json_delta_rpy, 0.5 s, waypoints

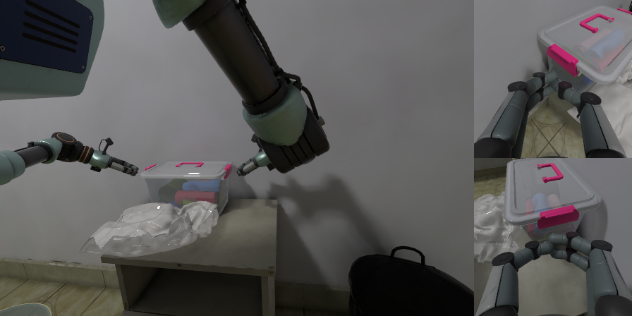R 577 -313 150, 37 76 -53, 90 -43 0, 0, tips 0 -6 129, 12 3 130, -12 3 130. L 651 92 156, 47 -71 -53, -83 -55 0, 0, tips 0 4 144, 12 -2 146, -12 -4 145. Base. Camera -198 -315 388, 97 1 -23, 0 -100 -6

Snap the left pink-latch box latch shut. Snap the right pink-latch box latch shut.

{"right": {"position": {"x": -59.4, "y": -46.5, "z": 36.1}, "rotation": {"roll": 0.1, "pitch": 0.0, "yaw": 0.1}, "grip": 0.32, "thumb": {"thumb_x": 0.0, "thumb_y": -22.8, "thumb_z": 1.2}, "index": {"index_x": 0.0, "index_y": 25.5, "index_z": 0.6}, "middle": {"middle_x": 0.0, "middle_y": 24.5, "middle_z": 0.6}}, "left": {"position": {"x": -35.2, "y": 66.7, "z": 37.1}, "rotation": {"roll": -0.1, "pitch": 0.0, "yaw": -0.1}, "grip": 0.32, "thumb": {"thumb_x": 0.0, "thumb_y": 24.3, "thumb_z": 0.9}, "index": {"index_x": 0.0, "index_y": -25.4, "index_z": 0.7}, "middle": {"middle_x": 0.0, "middle_y": -24.5, "middle_z": 1.1}}}
